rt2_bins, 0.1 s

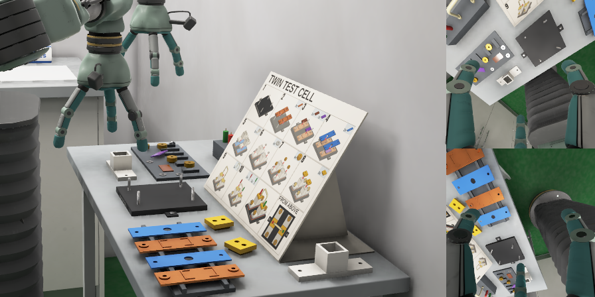R 334 -302 200, 0 0 -100, -73 68 0, 142, tips 0 -82 147, 71 41 147, -71 41 147. L 452 21 256, 0 0 -100, 0 -100 0, 142, tips 0 82 147, 71 -41 147, -71 -41 147. Base. Camera 256 -1580 535, 21 94 -27, 98 -21 4

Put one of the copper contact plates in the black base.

0 127 129 129 128 128 128 0 128 128 128 128 128 128 128 128 128 127 129 128 128 128 128 0 128 128 128 128 128 128 128 128 128 132 125 130
